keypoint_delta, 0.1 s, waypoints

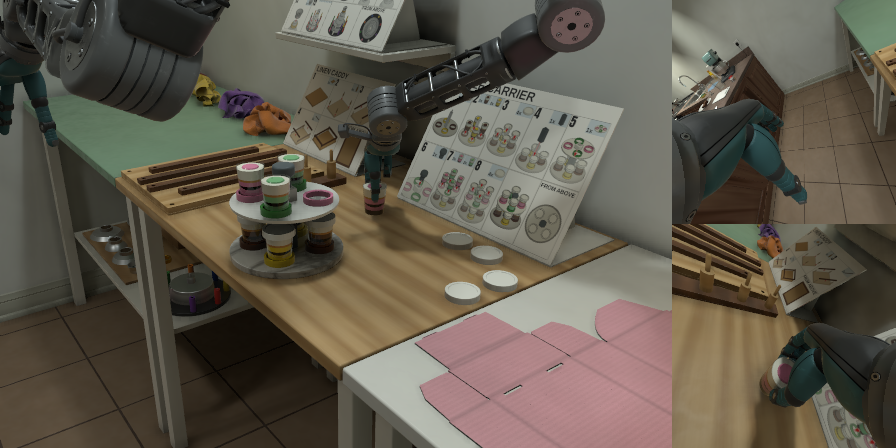R 76 502 1324, 0 100 0, 0 0 100, 43, tips 15 16 124, 24 73 125, 6 74 125, -10 40 66. L -462 269 959, 0 100 0, 87 0 -50, 96, tips 15 12 123, 21 -106 124, 4 -106 125, -13 -107 122. Base. Camera 551, 0 40 92, 100 1 0

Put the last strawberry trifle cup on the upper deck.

R500499500500500517500500482t502522496i499491498m500490497r500500498 L500500500 B500500500
